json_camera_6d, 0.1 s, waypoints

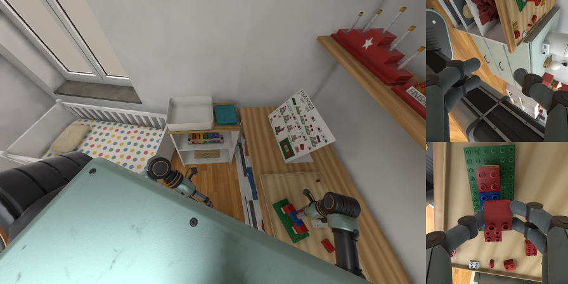R 415 331 660, 0 54 84, 94 -30 19, 25, tips 0 -20 144, 12 22 146, -12 22 146. L -31 240 554, 63 68 37, 62 -14 -77, 39, tips 0 29 146, 12 -28 147, -12 -28 147. Base. Camera 868, 0 -54 -84
{"right": {"position": [0.415, 0.331, 0.660], "rotation": [-0.354, -0.788, 0.504, 0.935, -0.298, 0.191], "gripper": 0.025, "thumb": [0.000, -0.020, 0.144], "index": [0.012, 0.022, 0.146], "middle": [-0.012, 0.022, 0.146]}, "left": {"position": [-0.031, 0.240, 0.554], "rotation": [0.474, -0.718, 0.510, 0.616, -0.143, -0.775], "gripper": 0.039, "thumb": [0.000, 0.029, 0.146], "index": [0.012, -0.028, 0.147], "middle": [-0.012, -0.028, 0.147]}, "base": [0.000, 0.000, 0.000]}

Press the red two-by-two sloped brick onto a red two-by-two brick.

{"right": {"position": [0.392, 0.312, 0.681], "rotation": [-0.346, -0.790, 0.506, 0.938, -0.291, 0.187], "gripper": 0.011, "thumb": [0.000, 0.003, 0.133], "index": [0.012, 0.003, 0.139], "middle": [-0.012, 0.003, 0.139]}, "left": {"position": [-0.031, 0.240, 0.554], "rotation": [0.474, -0.718, 0.510, 0.615, -0.144, -0.775], "gripper": 0.039, "thumb": [0.000, 0.029, 0.146], "index": [0.012, -0.028, 0.146], "middle": [-0.012, -0.028, 0.146]}, "base": [0.000, 0.000, 0.001]}
